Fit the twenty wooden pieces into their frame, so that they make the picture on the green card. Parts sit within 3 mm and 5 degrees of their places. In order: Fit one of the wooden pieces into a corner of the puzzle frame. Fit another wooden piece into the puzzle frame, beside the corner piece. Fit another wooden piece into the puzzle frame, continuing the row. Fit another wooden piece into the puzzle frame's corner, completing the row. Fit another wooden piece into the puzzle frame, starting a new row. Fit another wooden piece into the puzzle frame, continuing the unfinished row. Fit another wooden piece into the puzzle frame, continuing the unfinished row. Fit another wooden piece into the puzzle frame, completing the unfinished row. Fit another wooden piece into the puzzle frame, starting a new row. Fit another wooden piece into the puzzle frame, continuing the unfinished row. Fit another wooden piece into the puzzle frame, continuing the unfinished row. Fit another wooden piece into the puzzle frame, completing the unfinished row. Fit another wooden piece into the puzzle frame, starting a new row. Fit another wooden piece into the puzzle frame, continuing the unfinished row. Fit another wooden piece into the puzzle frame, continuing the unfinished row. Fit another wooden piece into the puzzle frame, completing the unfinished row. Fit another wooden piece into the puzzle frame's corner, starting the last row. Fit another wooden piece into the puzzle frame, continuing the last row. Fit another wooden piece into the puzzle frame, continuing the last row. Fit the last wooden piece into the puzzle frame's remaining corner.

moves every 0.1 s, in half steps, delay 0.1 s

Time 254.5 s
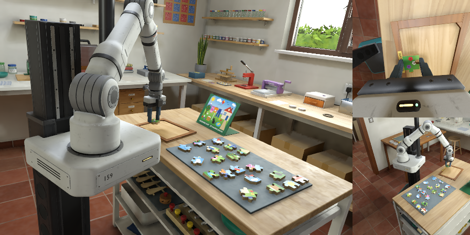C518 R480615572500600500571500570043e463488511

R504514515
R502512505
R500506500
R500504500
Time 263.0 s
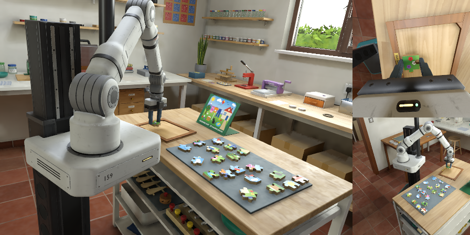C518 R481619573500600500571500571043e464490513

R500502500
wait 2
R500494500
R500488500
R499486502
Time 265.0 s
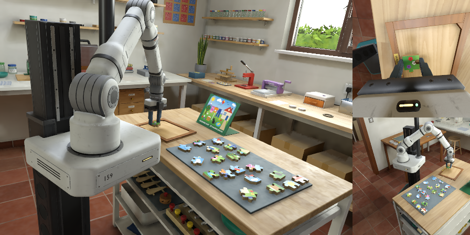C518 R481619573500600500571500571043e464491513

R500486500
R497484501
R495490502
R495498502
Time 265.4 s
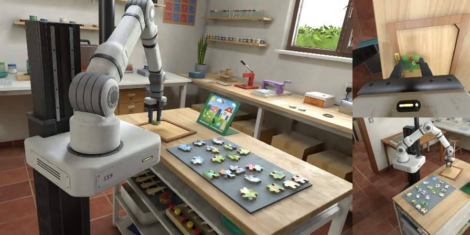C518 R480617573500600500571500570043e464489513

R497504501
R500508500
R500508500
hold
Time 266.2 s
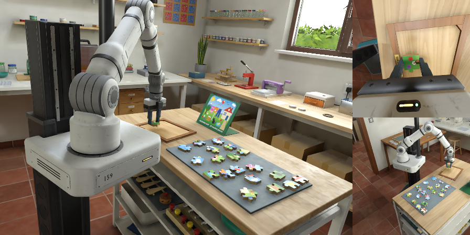C518 R480619573500600500571500570043e464491514

hold
hold
R500492500
R500486500
R503486499
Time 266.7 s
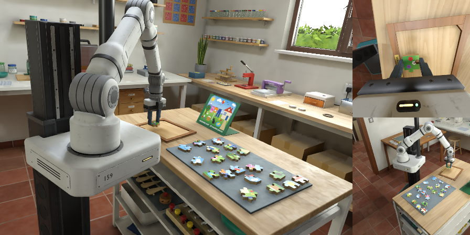C518 R480619573500600500571500570043e464491513

R503490499
R503498499
R500504500
R500508500
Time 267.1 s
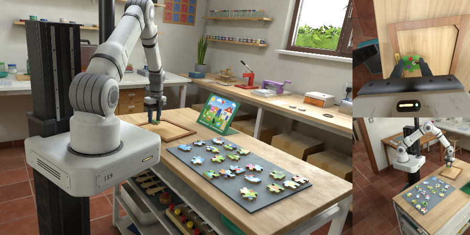C518 R480617573500600500571500570043e464490513

R500506500
R500504500
R500504500
R500506500
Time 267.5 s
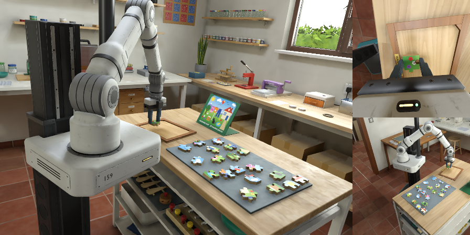C518 R480618573500600500571500570043e464490513

R500506500
hold
hold
hold
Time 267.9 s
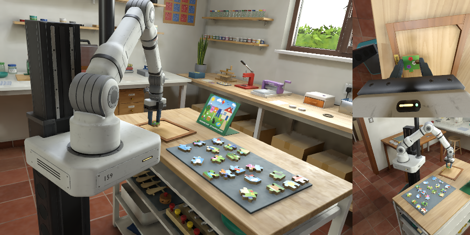C518 R480619573500600500571500570043e464491514

R500492500
R500486500
R501486498
R501490498
R500498500
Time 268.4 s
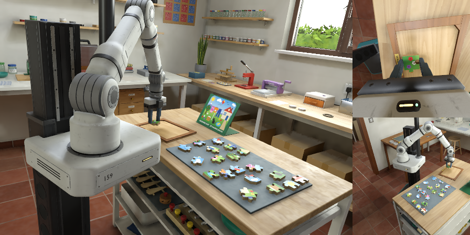C518 R480617573500600500571500570043e464489513

R500504500
R500508500
R500506500
R500504500
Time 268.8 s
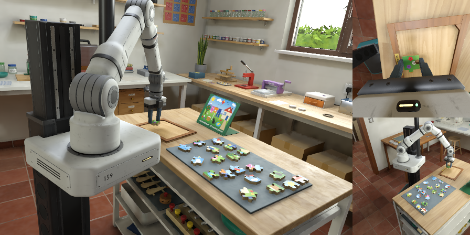C518 R480617573500600500571500570043e464490513

R500504500
R500506500
R500506500
hold
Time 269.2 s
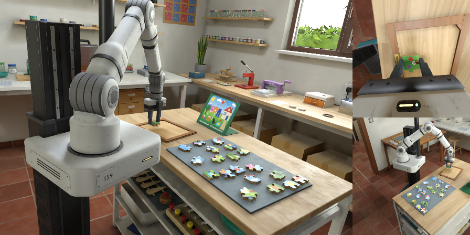C518 R480619573500600500571500570043e464491514

hold
hold
R500492500
R501486498
R501486498
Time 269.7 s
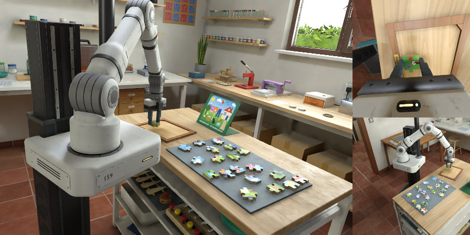C518 R480618574500600500571500570043e464490513

R500490496
R501498498
R501504498
R500508500
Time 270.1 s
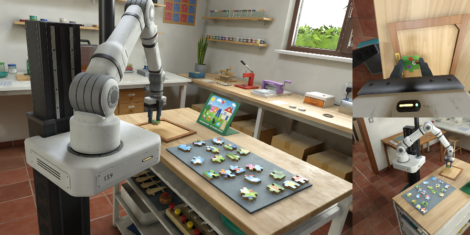C518 R480617573500600500571500570043e464489513

R500506500
R500504500
R500504500
R500506500
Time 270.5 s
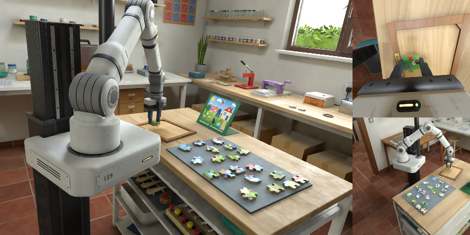C518 R481618573500600500571500570043e464490513

R500506500
hold
hold
hold
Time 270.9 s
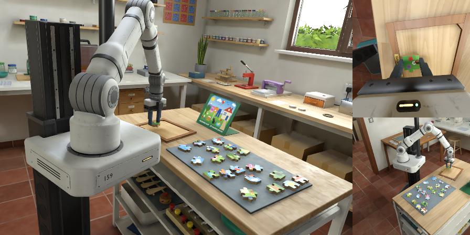C518 R481619573500600500571500570043e464491513

R500492500
R500486500
R503486499
R504490500
R504498500
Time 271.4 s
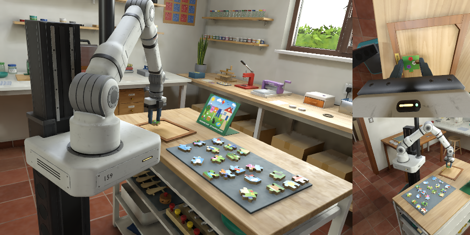C518 R481617573500600500571500570043e464490513

R502504501
R500508500
R500506500
R500504500
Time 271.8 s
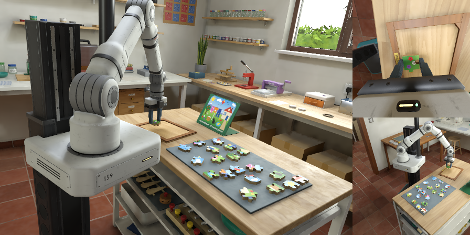C518 R481617573500600500571500570043e464490513

R500504500
R500506500
hold
R501502498
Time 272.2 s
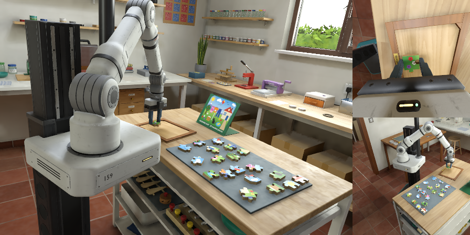C518 R481619573500600500571500570043e464491513

hold
R500500500
hold
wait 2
R500494500
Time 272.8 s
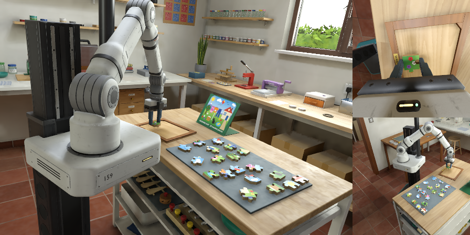C518 R481619573500600500571500570043e464491513

R498488499
R496484500
R493488501
R495498502
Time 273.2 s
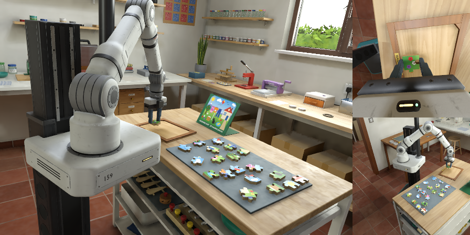C518 R480616573500600500571500570043e464489512

R499506502
R500508500
R500506500
R501504498
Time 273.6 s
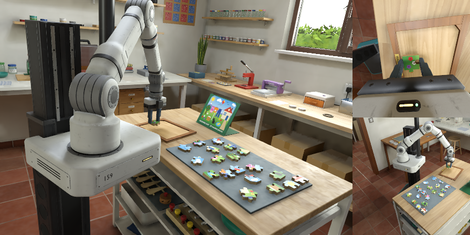C518 R480618573500600500571500570043e464490513

R500504500
R500506500
R500506500
hold
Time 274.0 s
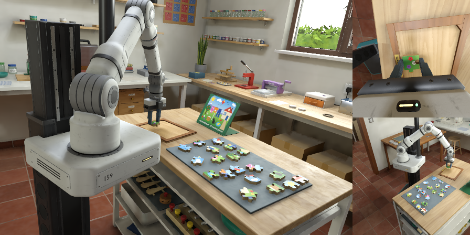C518 R480619573500600500571500570043e464491513

hold
hold
R500492500
R500486500
R501484498
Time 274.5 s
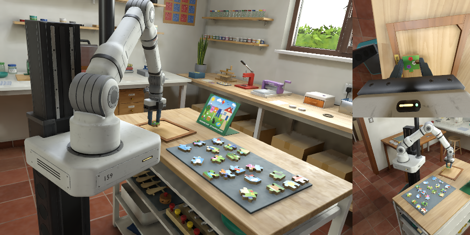C518 R480618573500600500571500570043e464490513

R504490497
R504498497
R503506499
R500508500
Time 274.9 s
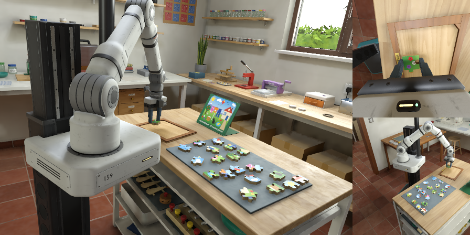C518 R481617573500600500571500570043e464490513

R500506500
R500504500
R500504500
R500506500
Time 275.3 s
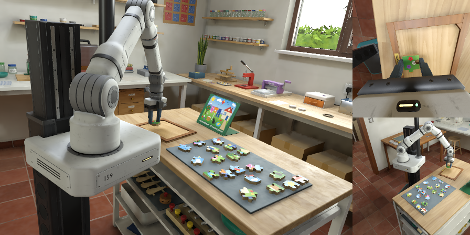C518 R481618573500600500571500570043e464490513

hold
hold
R500500500
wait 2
R504500497
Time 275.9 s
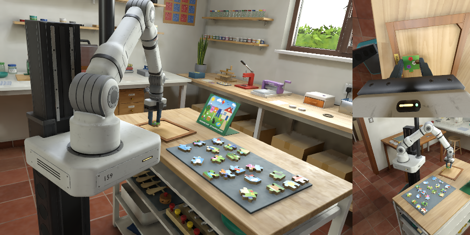C518 R481619573500600500571500570043e464491513

R506500496 B499500503
R512500495500502500500 B498500507
R512500495 B498500513
R513500493500502500500 B497500520
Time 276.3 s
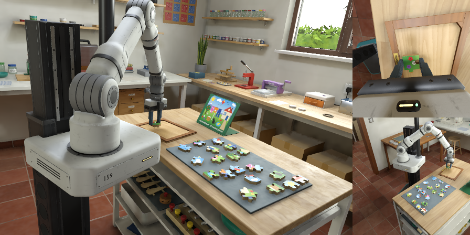C518 R482619573500600500571500570043e465491514

R514498494500502500500 B497500526
R518498491 B497499530
R524500488500504500500 B497499533
R530502484500506500500 B496498534
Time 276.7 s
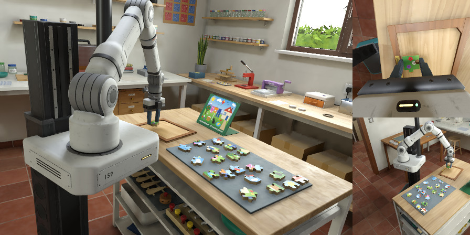C518 R478619574500600500569500572043e462490516

R536500482500508500500 B495498533
R540500482500508500500 B495498533
R543500481500508500500 B496497531
R540500482501508498500 B497496529
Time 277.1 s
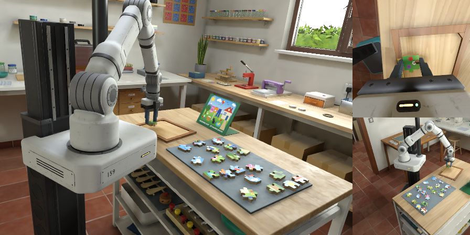C518 R476619575499600500568500573043e461489517

R539498481501508498500 B497496525
R533498483498506499500 B498495522
R529500488500506500500 B498495518
R525500490500506500500
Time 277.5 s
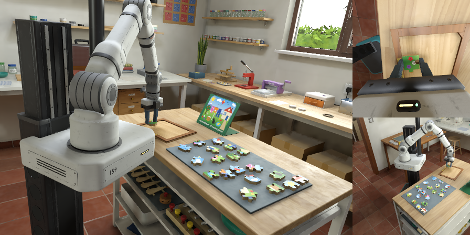C518 R477619575500600500569500573043e461488518

R519500489
R519500489500504500500
R515500492
R506500496
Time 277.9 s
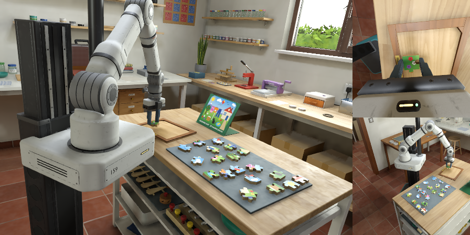C518 R480619573500600500571500571043e463488517

R503500499
R503500499
R504500497
R501500498500502500500
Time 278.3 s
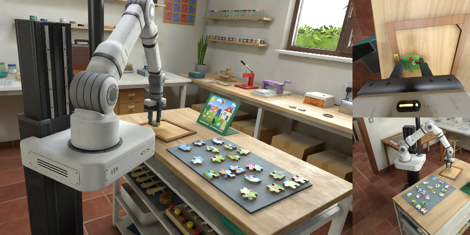C518 R481619573500600500570500571043e464488517

hold
hold
R487502507 B500500500
R471504517
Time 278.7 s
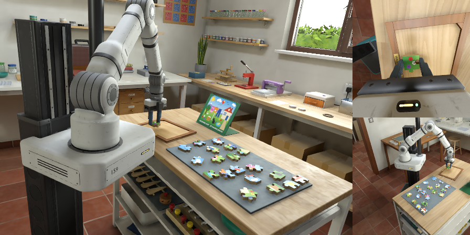C518 R481619573500600500571500570043e464488517

R455506527500498500500
R447506534
R451504531500498500500
R465502520
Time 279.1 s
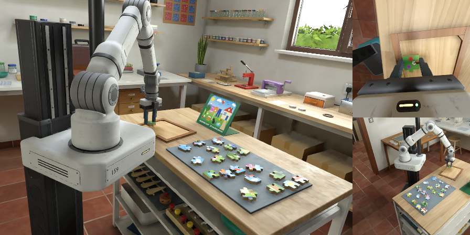C518 R472620579500600500570500571043e458491521

R481500511
R491500504
hold
hold
